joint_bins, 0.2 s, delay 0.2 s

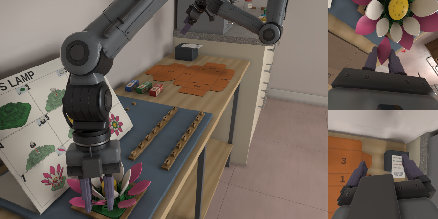R joints -5 3 -1 123 28 -80 -49, 494 -309 208, 60 -11 -79, 27 -90 33, 94. L joints -11 90 -42 59 -44 13 -166, 153 820 92, -12 16 -98, -82 -57 1, 31. Torso joints 510. Base. Camera -158 1121 512, 43 -78 -46, -88 -48 0

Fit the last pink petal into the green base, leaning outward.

128 128 128 128 128 128 128 255 129 125 129 128 127 124 124 78 128 128 128 128
